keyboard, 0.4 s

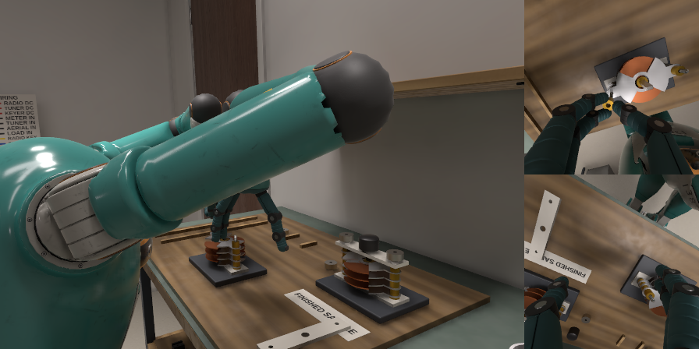R -33 219 681, 0 100 0, -85 0 52, 124, tips 0 -71 147, 12 70 148, -12 70 148. L -124 210 865, 0 100 3, 8 3 -100, 2, tips 0 9 145, 12 -12 148, -12 -7 146. Base. Camera 346, -1 15 99, 100 4 0

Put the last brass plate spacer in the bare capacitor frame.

R> x2 thumb 0 8 0 index 0 -9 0 middle 0 -9 0 L> f4 s2 i1 l1 x2
